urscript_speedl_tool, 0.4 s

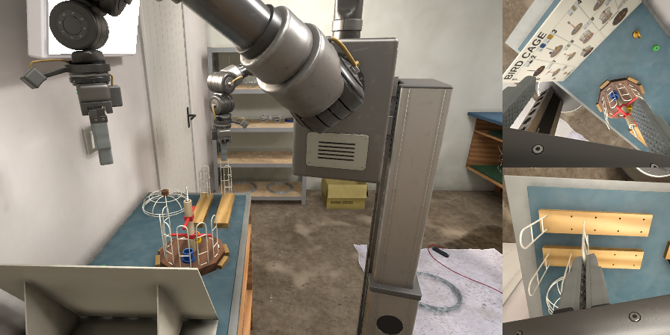R -113 388 1194, -1 100 0, 23 0 -97, 3. L -280 166 570, 0 100 0, -48 0 88, 110. Base. Camera 1451, 0 34 94, 100 1 0

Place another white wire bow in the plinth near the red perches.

speedl(in_tool([-0.040, 0.133, -0.040, 0.01, 0.00, -0.68]), a=5) # right
rq_move(255) # right
speedl(in_tool([0.000, 0.000, 0.000, 0.00, 0.00, 0.00]), a=5) # left
rq_move(0) # left
set_base([0.000, 0.000, 0.000])
